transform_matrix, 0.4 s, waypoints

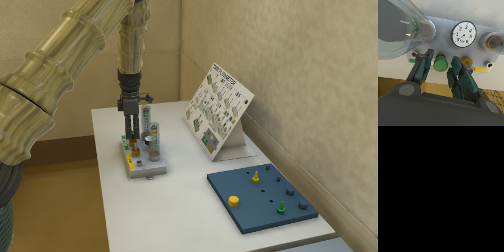R 724 88 99, 1 0 -100, -68 -73 0, 43. Base. Camera -102 -822 743, 71 54 -45, 62 -78 3
matrix: 0.730 -0.683 0.006 0.724 -0.683 -0.730 -0.002 0.088 0.006 -0.003 -1.000 0.099; gripper: 0.043
base: 0.000 0.000 0.000

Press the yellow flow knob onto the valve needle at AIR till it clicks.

matrix: 0.730 -0.683 0.006 0.724 -0.683 -0.730 -0.002 0.088 0.006 -0.003 -1.000 0.179
